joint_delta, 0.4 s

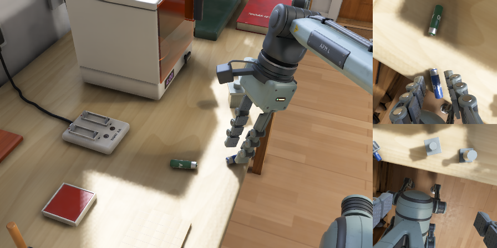R joints 152 20 -121 79 -34 100 -132, 475 -80 1079, 0 0 -100, 0 -100 0, 116. L joints 143 24 -123 102 120 -81 103, 520 111 921, 20 18 -96, 66 -75 0, 32. Torso joints 199. Camera 440 620 1433, 25 -70 -67, -94 -35 1

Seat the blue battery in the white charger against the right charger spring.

L487502495516485518514500
